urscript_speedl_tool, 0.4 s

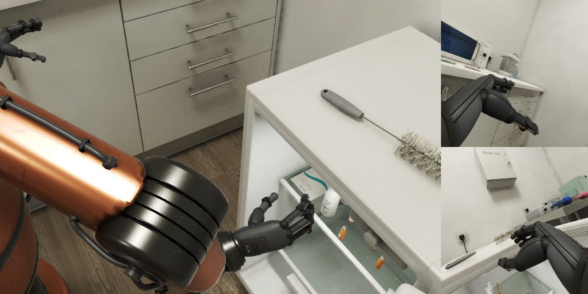R 120 583 449, 50 7 86, 80 -40 -44, 44, tips 13 11 105, 18 68 106, 3 69 105, -10 68 102. L -398 549 864, 94 14 32, 25 38 -89, 81, tips 13 10 103, 18 -89 104, 3 -89 105, -11 -90 102. Camera 1453, 1 72 70, 100 -1 0

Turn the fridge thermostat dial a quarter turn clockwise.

speedl(in_tool([-0.169, 0.062, 0.052, -0.62, -0.16, -0.24]), a=5) # right
rq_move(125) # right
set_thumb([0.000, 0.002, 0.000]) # right
set_index([0.000, -0.002, 0.000]) # right
set_middle([0.000, 0.000, 0.000]) # right
set_ring([0.000, 0.000, 0.000]) # right
speedl(in_tool([0.000, 0.000, 0.000, 0.00, 0.00, 0.00]), a=5) # left
rq_move(0) # left
set_thumb([0.000, 0.000, 0.000]) # left
set_index([0.000, 0.000, 0.000]) # left
set_middle([0.000, 0.000, 0.000]) # left
set_ring([0.000, 0.000, 0.000]) # left
